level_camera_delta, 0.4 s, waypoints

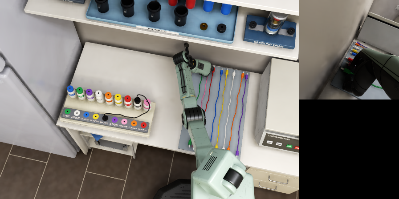R 277 1765 981, 6 96 28, 98 0 -21, 10, tips 23 36 129, 23 77 130, 8 53 89, -14 48 80. Base. Camera 2530, -2 91 41, 100 2 0

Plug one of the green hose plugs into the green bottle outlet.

R489511502500500500501t500500500i500500500m500500500r500500500 B500500500
